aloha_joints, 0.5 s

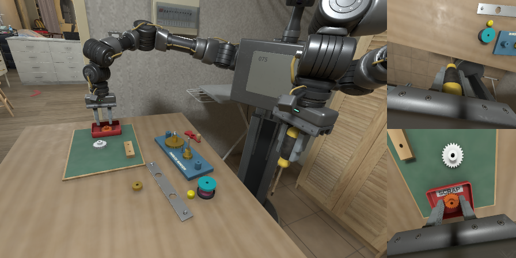R joints 108 53 -128 69 -72 18 -132, 546 -561 71, 0 0 -100, 85 -53 0, 38. L joints 123 18 -113 100 -73 29 139, 519 145 225, 0 0 -100, -52 -85 0, 29. Torso joints 707. Base. Camera 958 156 462, -75 -47 -47, -57 82 8
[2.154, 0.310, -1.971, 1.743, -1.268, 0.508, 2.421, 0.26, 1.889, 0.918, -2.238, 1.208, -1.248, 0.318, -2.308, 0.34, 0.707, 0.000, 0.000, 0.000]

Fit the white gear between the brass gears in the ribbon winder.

[2.155, 0.310, -1.969, 1.746, -1.268, 0.508, 2.423, 0.00, 1.781, 0.689, -2.209, 1.001, -1.223, 0.399, -2.254, 0.34, 0.707, 0.000, 0.000, 0.001]
